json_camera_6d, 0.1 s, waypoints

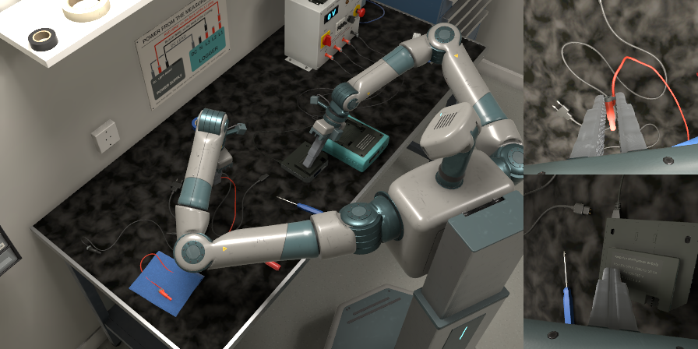R 152 -38 1890, -41 77 49, 59 -19 79, 0. L -142 8 1734, -5 55 83, 55 71 -44, 15. Base. Camera 1501, -3 -63 -77
{"right": {"position": [0.152, -0.038, 1.890], "rotation": [-0.699, -0.612, 0.370, 0.585, -0.192, 0.788], "gripper": 0.000}, "left": {"position": [-0.142, 0.008, 1.734], "rotation": [0.831, -0.442, 0.339, 0.555, 0.707, -0.438], "gripper": 0.015}, "base": [0.000, 0.000, 0.000]}

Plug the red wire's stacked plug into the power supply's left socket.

{"right": {"position": [0.150, -0.031, 1.899], "rotation": [-0.702, -0.612, 0.363, 0.581, -0.199, 0.790], "gripper": 0.000}, "left": {"position": [-0.110, -0.035, 1.786], "rotation": [0.684, -0.579, 0.445, 0.725, 0.607, -0.325], "gripper": 0.000}, "base": [0.000, 0.000, 0.000]}
